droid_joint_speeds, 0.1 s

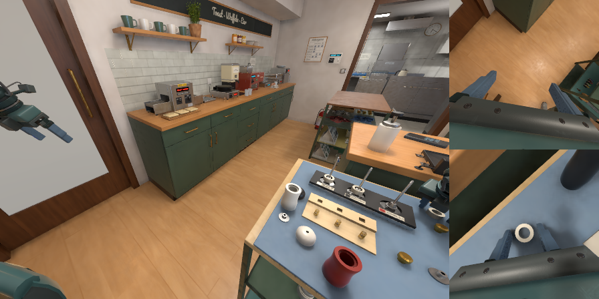R joints 91 54 -112 49 -100 58 58, 588 -607 874, 26 -39 -88, -82 -57 1, 52. L joints 144 72 -140 45 -69 82 -30, 444 695 1084, 39 0 -92, 3 -100 1, 110. Torso joints 359. Base. Camera 117 19 1310, 84 18 -51, 21 -98 0

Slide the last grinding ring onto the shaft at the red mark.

[0.00, 0.00, 0.00, 0.00, 0.00, 0.00, 0.00, 0.89, 0.00, 0.00, 0.00, 0.00, 0.00, 0.00, 0.00, 0.00, 0.000, 0.000, 0.000, 0.00]
